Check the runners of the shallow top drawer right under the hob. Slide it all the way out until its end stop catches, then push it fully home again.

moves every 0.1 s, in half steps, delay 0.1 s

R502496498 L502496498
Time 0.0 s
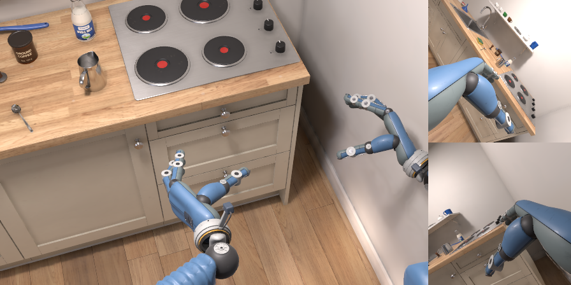C553 R588865540408526530520465592154t526483696i537667699m507668700r478668694e648763470 L483827476537526589593489465154t526517696i537333699m507332700r478331694e425786323

Li499500500m500503500
Li496500500m500531498r500517502
Li493500499m501570477r500566490
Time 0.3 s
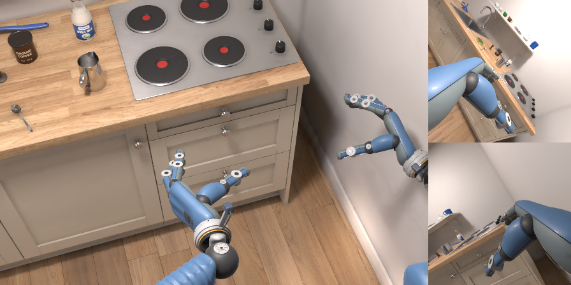C553 R588865540408526530520465592154t526483696i537667699m507668700r478668694e648763470 L483827477537526589593489465154t526517696i536333698m507340700r478335694e425786323

Li491500499m503586440r502594454
Lm503563432r504581417
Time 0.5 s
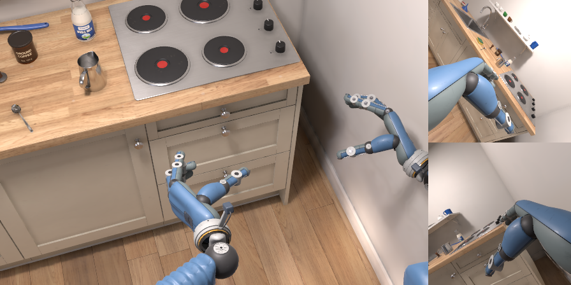C553 R588865540408526530520465592154t526483696i537667699m507668700r478668694e648763470 L483827477537526589593488465124t526517696i530333698m508403675r478397682e425786323

Lm503528451r504538425
hold
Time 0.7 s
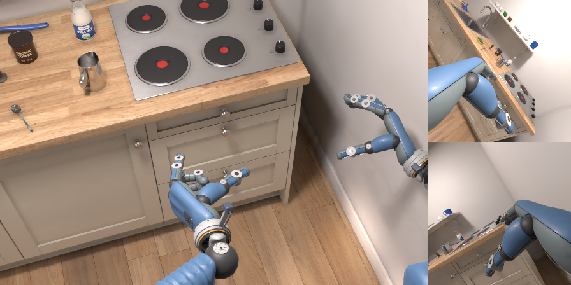C553 R588865540408526530520465592154t526483696i537667699m507668700r478668694e648763470 L483827476537526589593488465111t526518696i527333697m510429631r481436619e425786323

Lm500502490
Lm500500493r500500497
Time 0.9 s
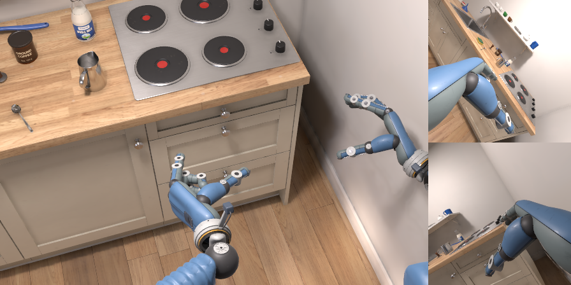C553 R588865540408526530520465592154t526483696i537667699m507668700r478668694e648763470 L483827476537526589593489465110t526518696i527333697m511430627r482435608e425786323

L504498499t500495501i500512502
R502498498 L505506505499500496500t500488502i500519502
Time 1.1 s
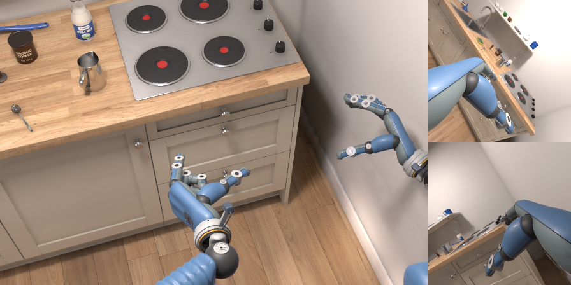C553 R588865540408526530520465592154t526483696i537667699m507668700r478668694e648763470 L483827477537526589593489465108t527517696i527336698m511430621r482435607e425786323

L510518513498500488500t500488501i500517501m500500499
L516540530493498477500t500487501i500513500
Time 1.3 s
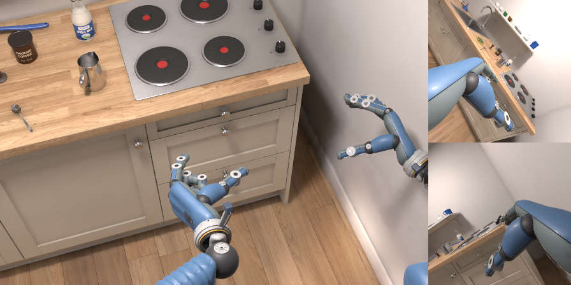C553 R588865540408526530520465592154t526483696i537667699m507668700r478668694e648763470 L484827477537526589593488465095t527510698i527349700m511430620r482435606e425785324

L522562545490498466500t500491500i500513500
L528584562487496458500t500492500i500514500
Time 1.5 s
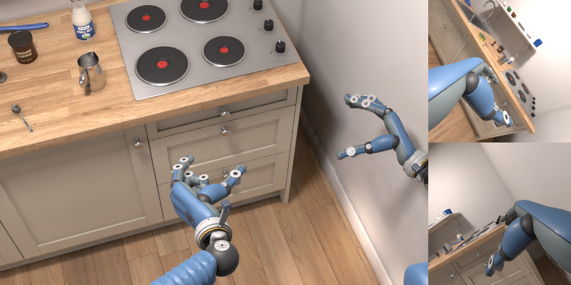C553 R588865540408526530520465591154t526483696i537667699m507668700r478668694e647763470 L485832480539525589591478466081t526501698i527358700m511430620r482435606e426783330

L533602573486496454500t500491499i499513500
L536610581486496452500t500490500i500513500
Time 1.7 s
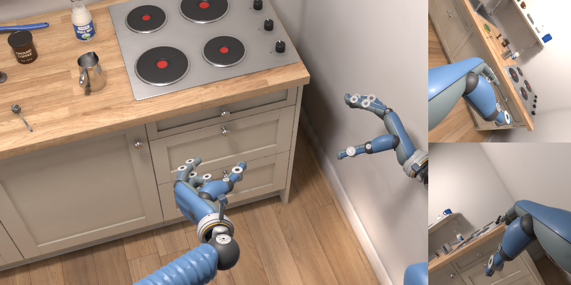C553 R588865540408526530520465591154t526483696i537667699m507668700r478668694e647763470 L488839486541522588588466468071t527496698i527367699m511430620r482435606e427781338

L538614585484496452500t500489500i500512500
L535614587484496452500t500488500i500512500
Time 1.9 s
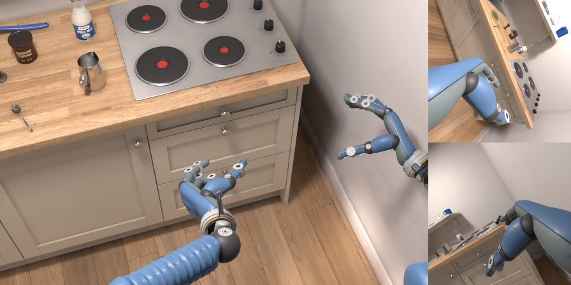C553 R588865540408526530520465592154t526483696i537667699m507668700r478668694e647763469 L490848493543520588583453470061t527489698i527375700m511430620r482435606e428781348

L535612589484496450500t500489500i500505500
L533612593484498450500t500489500i500504500
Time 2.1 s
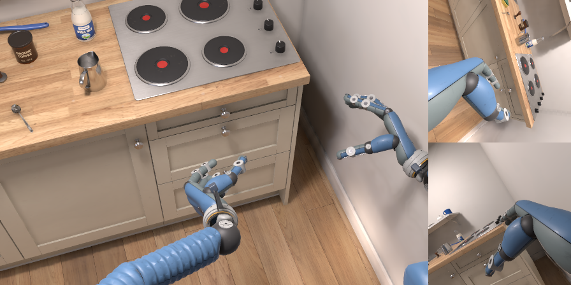C553 R588865540408526530520465591154t526483696i537667699m507668700r478668694e647763469 L493857500545517588576441473051t527482698i527380700m511430620r482435606e430783357

L530610595484498452500t500489500i500503500
L528608598484498452500t500489500
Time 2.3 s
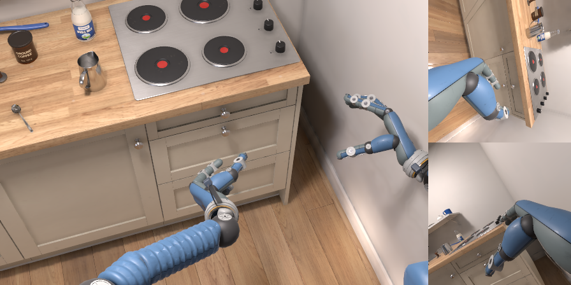C553 R588865540408526530520465591154t526483696i537667699m507668700r478668694e647762469 L495864506546515587569433475046t527477698i527381700m511430620r482435606e430785362

L526604600482496451500t500498500i500504500
L523600604482496451500t501488498i502516498m500500496r500500496
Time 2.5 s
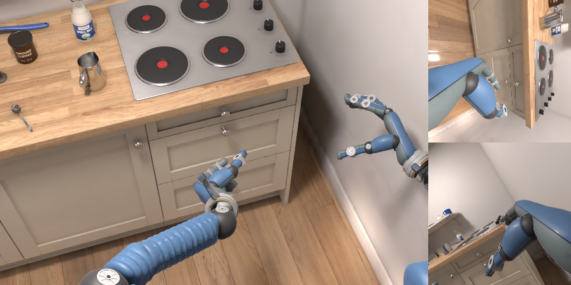C553 R588865540408526530520465591154t526483696i537667699m507668700r478668694e647762469 L498875516548511587557421479038t527470698i527383700m511430620r482435606e433791373

L521596607484496452500t500496500i500503500m500499500r500500499
L516592613484496452500t499497500i499497500m500500501r500500501
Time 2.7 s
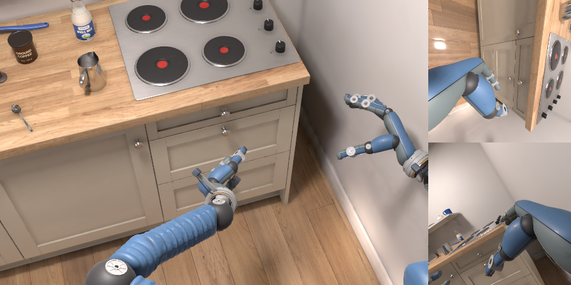C553 R588865540408526530520465591154t526483696i537667699m507668700r478668694e647762469 L500882525549508587546413483028t527465697i528392699m511430617r482435604e436796380

L511586616484496452500
L504576624484496454500m500500501
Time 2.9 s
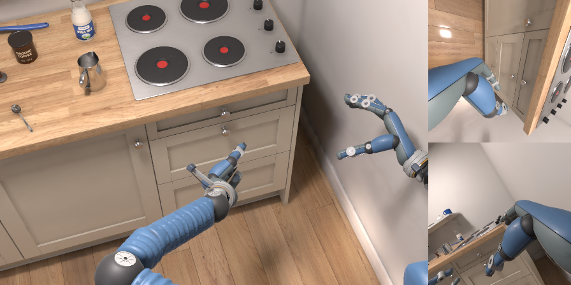C553 R588865540408526530520465591154t526483696i537667699m507668700r478668694e647762469 L501888532549506587536408486032t526466698i527386699m511430619r482435606e438799384

L498564625484496454500t500501500
L491546620483496456500
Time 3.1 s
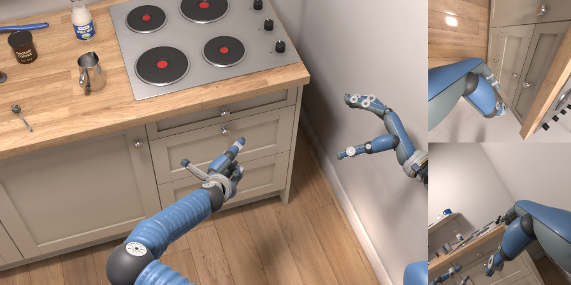C553 R588865540408526530520465591154t526483696i537667699m507668700r478668694e647762469 L501895541549502587523403490034t526466698i527384700m511430620r482435607e442803391

L486528609485494458500
L483508585488494468500
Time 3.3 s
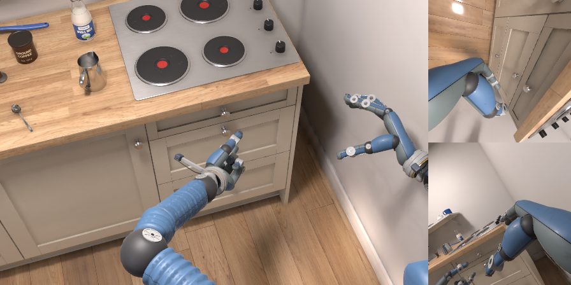C553 R588865540408526530520465591154t526483696i537667699m507668700r478668694e647762469 L501900551549500587510401494034t526467698i527383700m511430620r482435607e449804400

L486494559491496479500
L492490531495496489500
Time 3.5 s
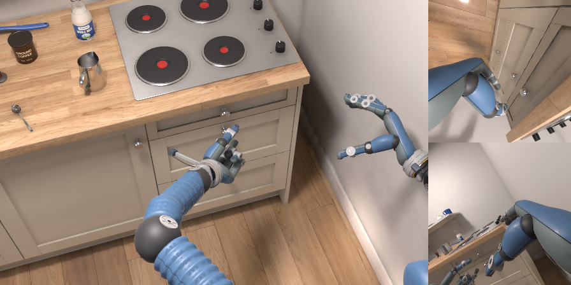C553 R588865540408526530520465592154t526483696i537667699m507668700r478668694e647762469 L499901559548497588498400498034t526467698i527383700m511430620r482435607e459803411

hold
hold
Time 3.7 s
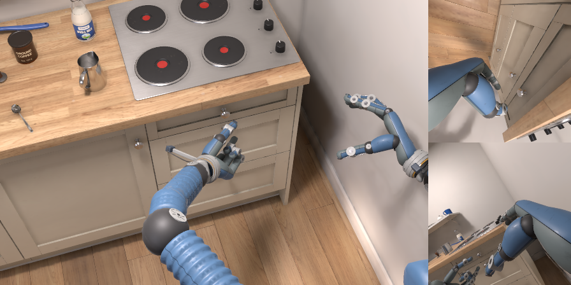C553 R588865540408526530520465592154t526483696i537667699m507668700r478668694e647762469 L498900561548497588496400498034t526467698i527383700m511430620r482435607e461802412

L500496500
hold
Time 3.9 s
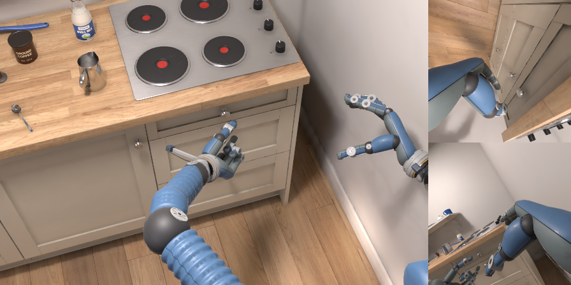C553 R588865540408526530520465592154t526483696i537667699m507668700r478668694e647762469 L498900561547497588497400498034t526467698i527383700m511430620r482435607e461802412

hold
hold
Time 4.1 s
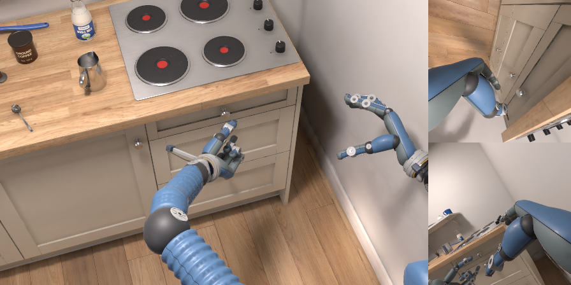C553 R588865540408526530520465592154t526483696i537667699m507668700r478668694e648762469 L498900561547497588497400498034t526467698i527383700m511430620r482435607e461802413

hold
L501494494
hold
L501494494
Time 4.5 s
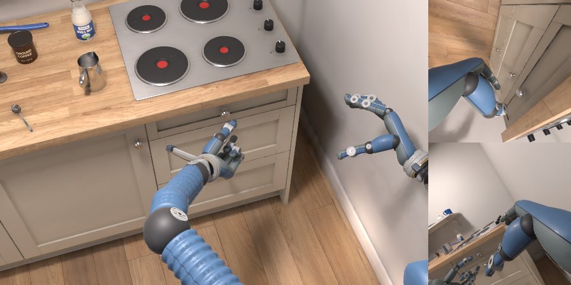C553 R588865540408526530520465592154t526483696i537667699m507668700r478668694e648762469 L498900561547497588497400498034t526467698i527383700m511430620r482435607e461801412

hold
hold
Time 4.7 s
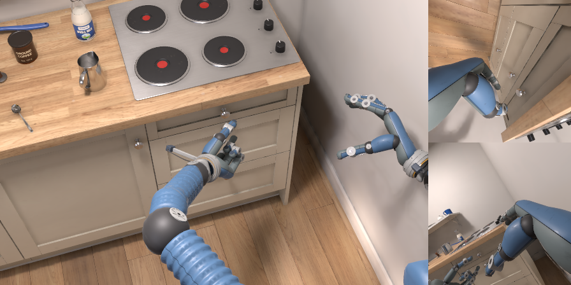C553 R588865540408526530520465592154t526483696i537667699m507668700r478668694e647762469 L498900561547497588497400498034t526467698i527383700m511430620r482435607e461801412

hold
L499498506t500495500i500504500
L496500516
L490502535t500495500
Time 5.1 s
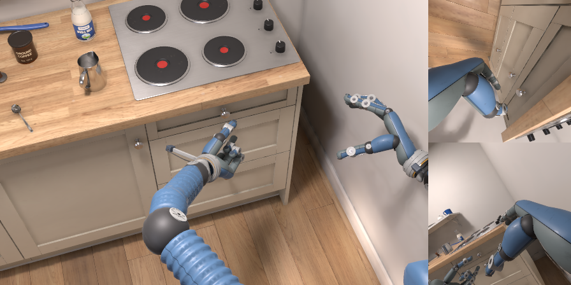C553 R588865540408526530520465592154t526483696i537667699m507668700r478668694e647762469 L498900561547497588497400498034t526466698i527384700m511430620r482435607e461801412

L485504553t501500500i499500500
L479504568t501493499i501507499m500500498r500500498
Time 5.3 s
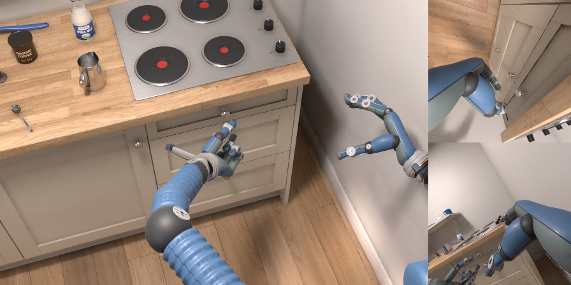C553 R588865540408526530520465592154t526483696i537667699m507668700r478668694e647762469 L497900563547497588497400498028t526462698i527386700m511430620r482435607e463802414

L479504574t500499500i500502500m500500501r500501500
L479502574t500494499i501506499m500500499r500500499
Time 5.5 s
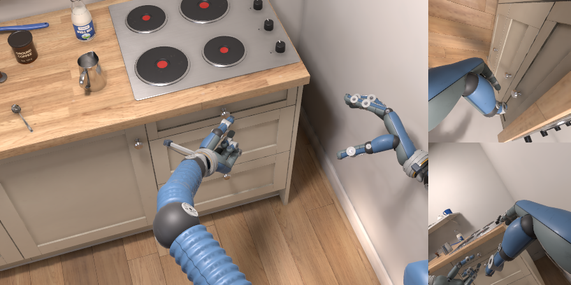C553 R588865540408526530520465592154t526483696i537667699m507668700r478668694e647762469 L496901568547497588496400498027t527462698i527387699m511430619r482435606e468804418

L481498568498498502500t501487497i502513497m500500496r500499496
L485496557t500499500i500502500m500499500r500499500
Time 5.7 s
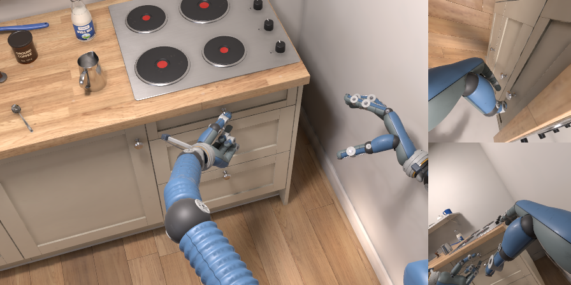C553 R588865540408526530520465592154t526483696i537667699m507668700r478668694e647762469 L494902574548497588496400499023t527459697i528390699m511430619r482436606e474807423

L488494547t500495499i500505499m500500498r500500498
L492498533t502486497i501511498m500500496r500500496
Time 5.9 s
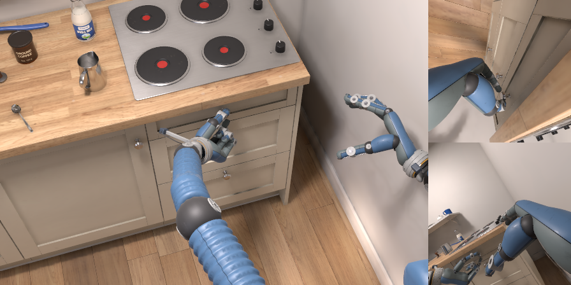C553 R588865540408526530520465592154t526483696i537667699m507668700r478668694e647762469 L492901580548498588496400500016t526455697i529396698m511430617r482435604e482814427

L497498520t503472492i504526492
L499498508t503471491i504524492m500500495r500500495
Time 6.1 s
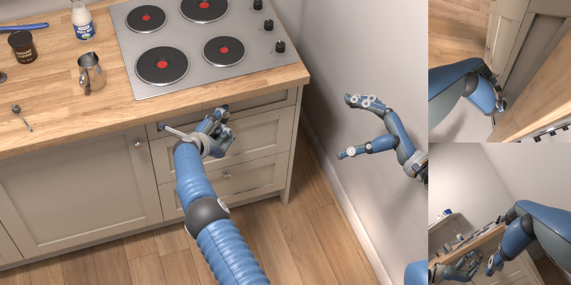C553 R588865540408526530520465592154t526483696i537667699m507668700r478668694e647762469 L491901583548498588497400500014t526454696i529398698m511430615r482435603e484816428

Lt504469491i504525492m500500495r500499496
Lm500500495r500499496
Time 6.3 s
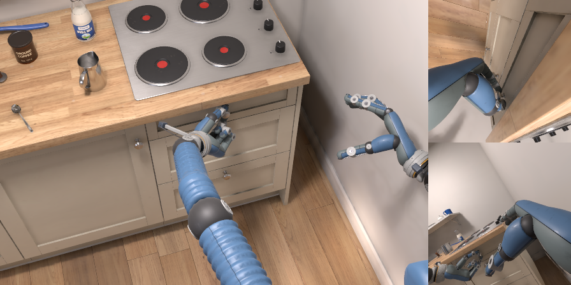C553 R588865540408526530520465592154t526483696i537667699m507668700r478668694e647762469 L491901583548499588496400500011t526453696i529401697m511430612r482435599e485817429

Lm500500495r500499496
L498498504m500500495r500499496
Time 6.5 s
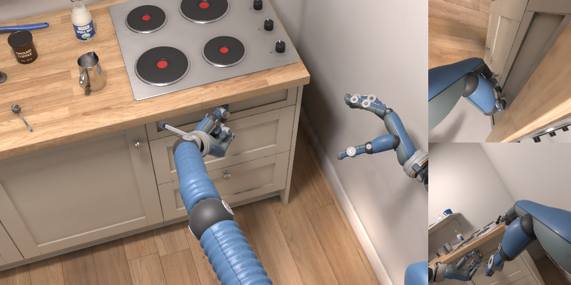C553 R588865540408526530520465592154t526483696i537667699m507668700r478668694e647763469 L491901583548499588496400501011t526453697i529401698m511430608r482434596e486817429

Lm500500495r500499496
hold
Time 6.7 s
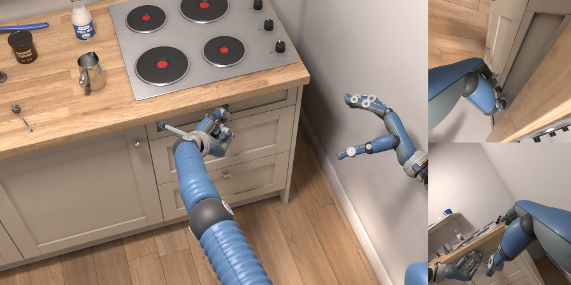C553 R588865540408526530520465592154t526483696i537667699m507668700r478668694e647763469 L491901583548499588496400501011t526453697i529401698m511430606r482433594e486817429

Lm500498497r500498497
L499498506
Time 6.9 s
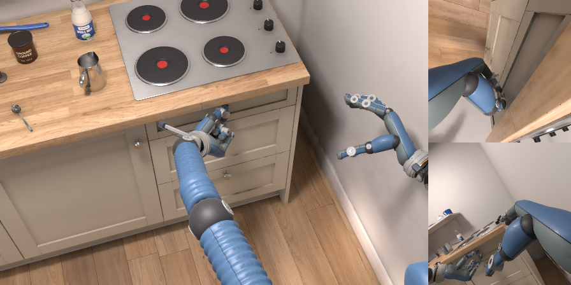C553 R588865540408526530520465592154t526483696i537667699m507668700r478668694e648763469 L491901583548499588496400501011t526453697i529401698m511430603r482433592e485817429

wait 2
L500498498
L503498488
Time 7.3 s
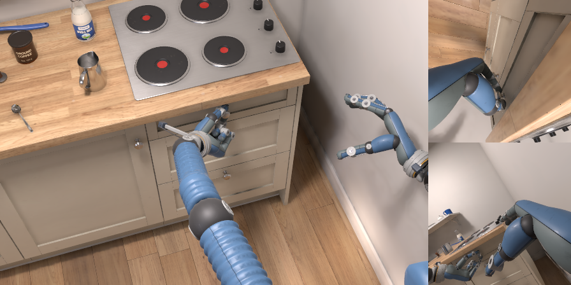C553 R588865540408526530520465592154t526483696i537667699m507668700r478668694e647763469 L491901583548499588496400501012t526453697i529401698m511428601r482431590e485817429

L507500479
L510500467
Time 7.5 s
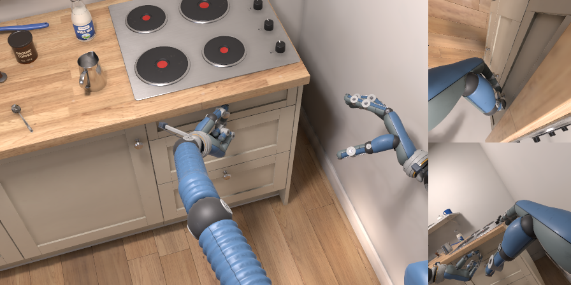C553 R588865540408526530520465592154t526483696i537667699m507668700r478668694e647763469 L491901583547499588497400500012t526452697i529401698m511428601r482431590e485816429

L516500456
L520500440
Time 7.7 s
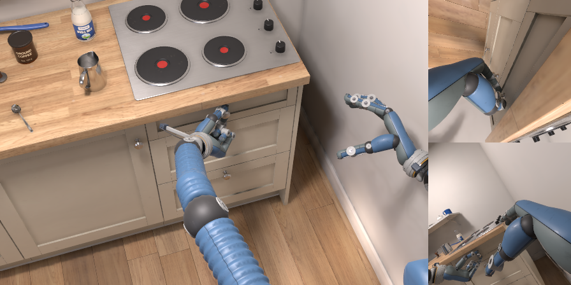C553 R588866541408526530520465592154t526483696i537667699m507668700r478668694e648762469 L492901582546498589497400499012t528452697i529400698m511428601r482431590e481812427

R503494494 L526500421
R501494494 L531502397
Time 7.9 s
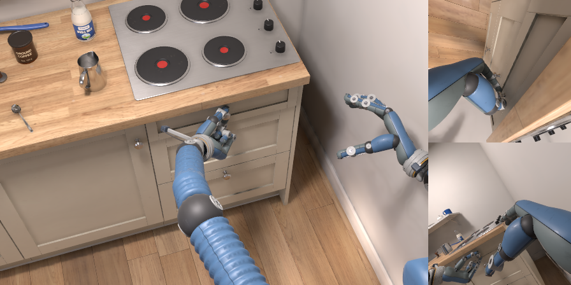C553 R588865540408526530520465592154t526483696i537667699m507668700r478668694e648762469 L493901578546498589498400499012t528452697i529400698m511428601r482431590e477808425

L536502378
L539502368
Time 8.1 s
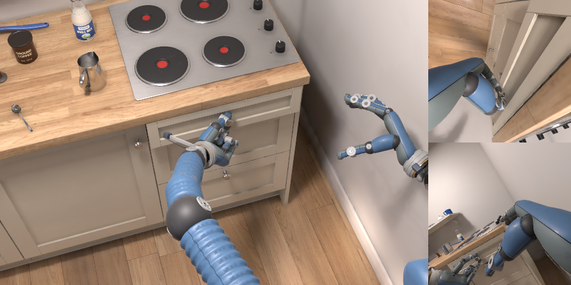C553 R588865540408526529519465592154t526483696i537667699m507668700r478668694e648762469 L496901570546498589498400499012t527452697i529400698m511428601r482431590e469803419

L542502362
L544502356
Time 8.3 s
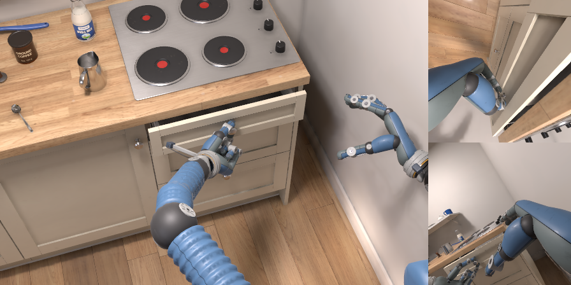C553 R588865540408526530520465592154t526483696i537667699m507668700r478668694e648762469 L498901562545498589498400499012t527452697i529400698m511428601r482431590e465802416

L545502352
L547502351
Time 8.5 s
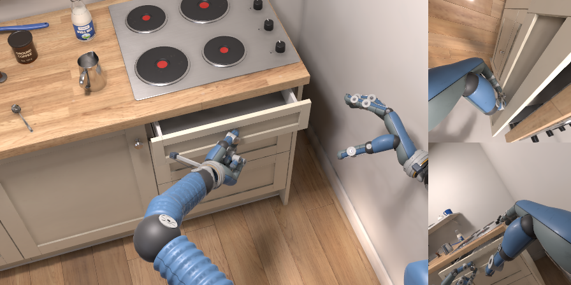C553 R588865540408526529520465592154t526483696i537667699m507668700r478668694e648762469 L501901552545499589498400500012t527452697i529400698m511428601r482431590e456802408

L547502351
L545500351
